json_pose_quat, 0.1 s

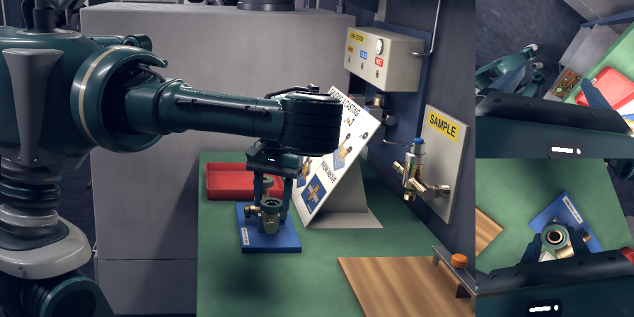R 339 -321 101, -1 0 -100, -32 95 1, 51. L 370 170 174, -2 1 -100, 89 -46 -2, 110. Base. Camera -455 -892 545, 72 61 -33, 65 -76 3
{"right": {"position": [0.339, -0.321, 0.101], "rotation": [0.006, 0.161, -0.987, -0.002], "gripper": 0.051}, "left": {"position": [0.370, 0.170, 0.174], "rotation": [0.009, -0.855, -0.518, 0.005], "gripper": 0.110}, "base": [0.000, 0.000, 0.000]}

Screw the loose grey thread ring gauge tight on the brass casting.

{"right": {"rotation": [0.009, -0.078, -0.997, -0.001], "gripper": 0.041}}
